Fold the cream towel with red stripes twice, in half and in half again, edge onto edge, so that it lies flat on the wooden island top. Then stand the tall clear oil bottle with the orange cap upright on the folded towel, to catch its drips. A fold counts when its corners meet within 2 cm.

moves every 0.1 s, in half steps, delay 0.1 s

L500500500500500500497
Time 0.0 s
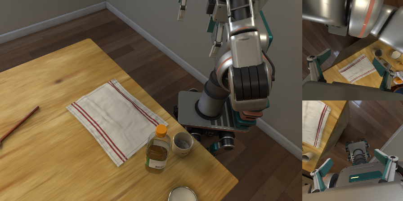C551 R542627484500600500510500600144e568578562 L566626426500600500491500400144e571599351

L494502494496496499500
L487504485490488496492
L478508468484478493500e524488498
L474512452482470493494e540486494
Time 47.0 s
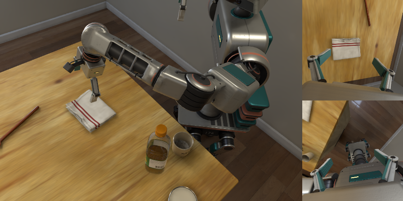C551 R542627484500600500510500600144e569578562 L445661399464592514454469583144e543622356

L506444405510522538500
L510452401509522539500
L516458395509520539500
L520466391508520541500
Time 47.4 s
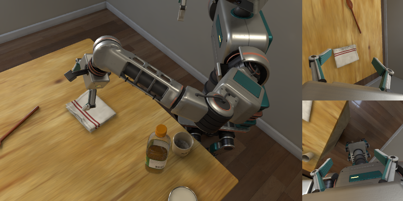C551 R542627484500600500510500600144e569578562 L447652383447581525473456586141e557629342

L524472387508518541500
L528478382508518541500
L534484379508516541500
L539488376506516542497
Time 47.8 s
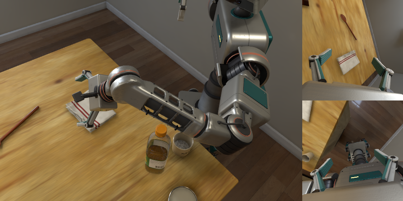C551 R542627484500600500510500600144e569578562 L451648364433565535494448585141e571640331

L545492374503514542497
L549496372502512541497
L555498375501510540500
L561502378499510538500
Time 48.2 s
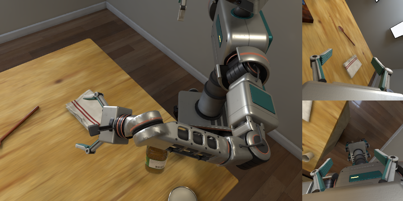C551 R542627484500600500510500600144e569578562 L459647343422547541513448584138e587650326

L566504383495508537500
L572506386492506534500
Re499500501 L579508390489506531500e566544495
L586508394485504530500
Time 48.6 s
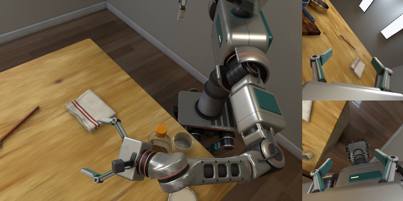C551 R542627484500600500510500600144e569578562 L471648324416533543526455585138e599656324

L595506405482504527500
L602508415478504523497
L614506429472504520500
L622506443466504515500e574538510
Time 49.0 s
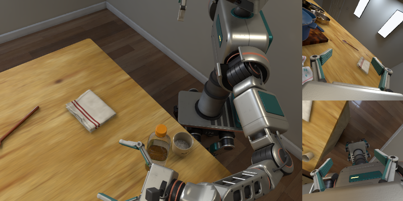C551 R542627484500600500510500600144e568578562 L487649309413525542534470589137e610663324

L630504464462504508500e579534513
L633502487460506501500e579528516
L632504511460510495500
L631508532462516491500
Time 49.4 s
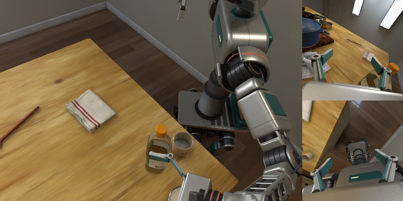C551 R542627484500600500510500600144e568578562 L509650305413531538537492592135e624669327

L627514551466522489500
L618522565473528488500e571498522
L603534572484536487500e558498520
L589546572496540487500e541498515
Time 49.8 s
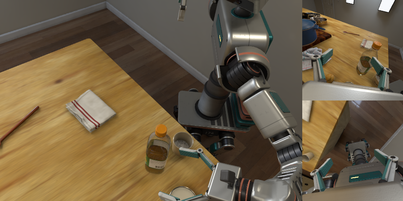C551 R542627484500600500510500600144e568578562 L529653314420542543549505587135e637670331

L566548561504540490500
L546542547508534494500
L524526529
L511514514504512499500
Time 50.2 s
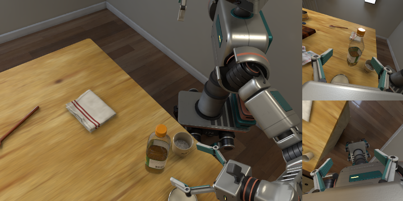C551 R542627484500600500510500600144e569578562 L539660322431544558565501576135e641670333

hold
hold
hold
hold
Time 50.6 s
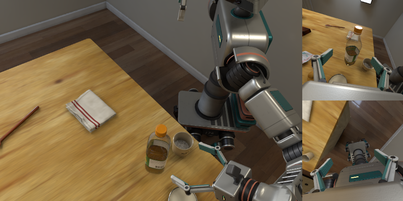C551 R542627484500600500510500600144e569578562 L539660323433544560566500575135e641669333

hold
L490512510
L480524520500500500495
L468540536
L457552547500500500492
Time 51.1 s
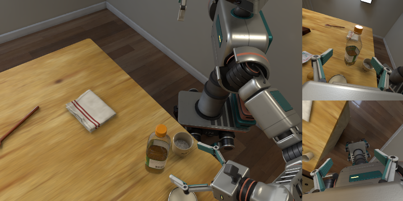C551 R542627484500600500510500600144e569578562 L537663325433544560567500575130e641671333

L451560556e496538507
L447560557500500500494e493540507
L448554556
L450548552500500500495
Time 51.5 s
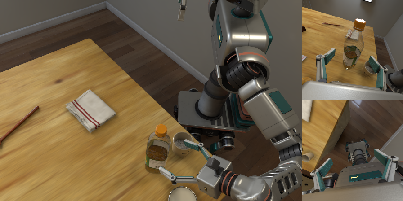C551 R542626484500600500510500600144e569578562 L529672334433544560567500575119e640677334

L451540547
L452534543500500500496
L458528537
L465524533
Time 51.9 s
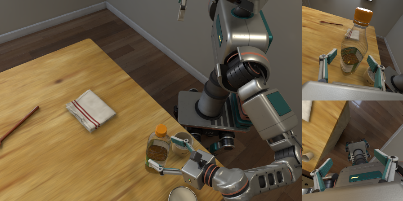C551 R542627484500600500510500600144e568578562 L521679341433544560567500574110e637679333

L478516520
hold
hold
L500500500500500500478
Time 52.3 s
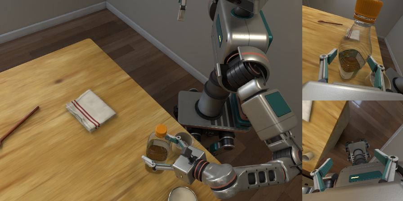C551 R542627484500600500510500600144e568578562 L517682345433544560567500575110e636679333

hold
hold
hold
L501500501500500500484
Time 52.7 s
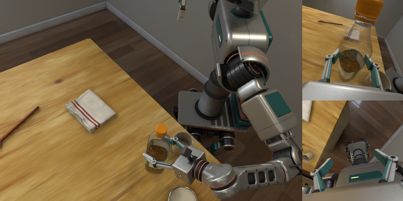C551 R542627484500600500510500600144e568578562 L517682345433544560567500575088e636679333

hold
L501500501
hold
L500498500
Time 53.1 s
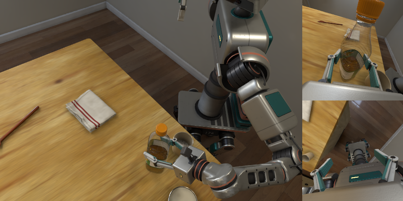C551 R542627484500600500510500600144e568578562 L517681345433544560567500575079e637679333

L500488500e493504499
L500474500
L500452500
L500438500
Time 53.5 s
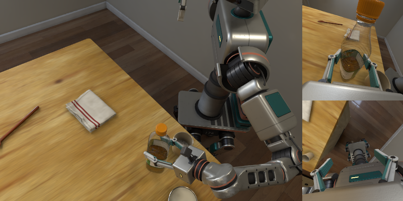C551 R542627484500600500510500600144e568578562 L517680345433544560567500575078e635679333

L500438500
L500448500
L500466500
hold
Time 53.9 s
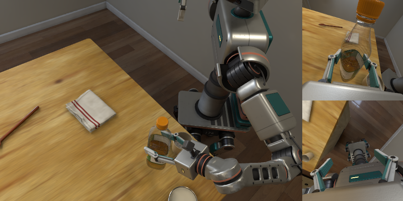C551 R542627484500600500510500600144e568578562 L517670345433544560567500575078e634676331

hold
hold
hold
L487498510
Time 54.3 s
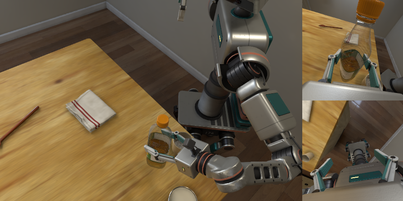C551 R542627484500600500510500600144e568578562 L517669345433544560567500575078e633676331

L472498523e480504495
L447498546
L427498560
L413498572
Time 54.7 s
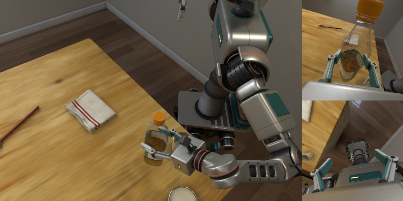C551 R542627484500600500510500600144e569578562 L512669349433544560567500574078e629675329

L409498576
L406498579e432474481
L406498579
L406498579500498500500
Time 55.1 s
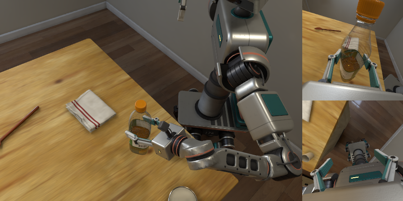C551 R542627484500600500510500600144e569578562 L498669360433544560567500574078e620671327

L406496579
L406496579
L406498579
L405498578
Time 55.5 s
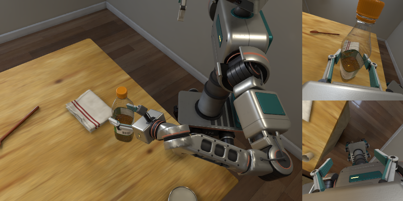C551 R542627484500600500510500600144e569578562 L483669373433544560567500575078e607664324

L405498578
L405498578
L403498579
L403498579
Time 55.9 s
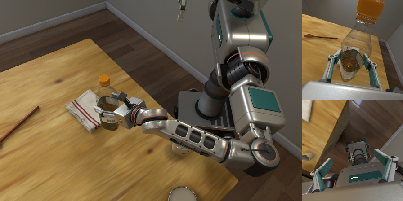C551 R542627484500600500510500600144e569578562 L465669388433544560567500575078e587652326

Re500500500 L403496579e394442534
L405496578e396444541
L408498575e399450547
L422514563
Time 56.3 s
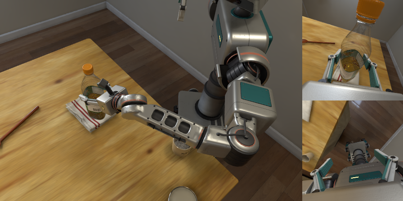C551 R542627484500600500510500600144e569578562 L449669401433544560567499574078e569643332

L438534549
L462548527
L483550512
L496544501
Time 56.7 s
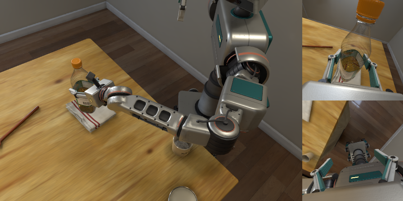C551 R542627484500600500510500600144e569578562 L439675409433544560567500575078e560642337

L501534499
L501520499
hold
hold
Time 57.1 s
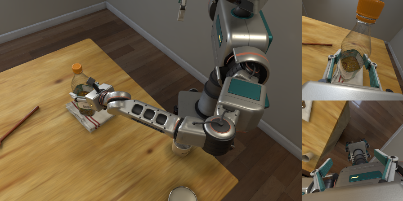C551 R542627484500600500510500600144e569578562 L439681410433543560566500575078e560644336

hold
L500502500500500500540
L500500500500500500540
L500500500500500500540
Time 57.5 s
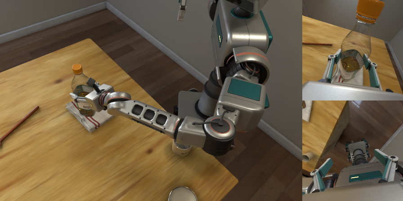C551 R542627484500600500510500600144e569578562 L439681409433543560566500575078e560644336

L500502500500500500538
hold
L500502500
L504496496
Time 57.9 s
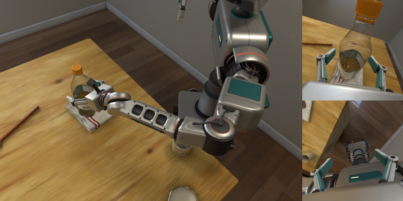C551 R542627484500600500510500600144e569578562 L439681409433543560566500575120e560644336

L514486489
L527474476
L542462463
L552450455
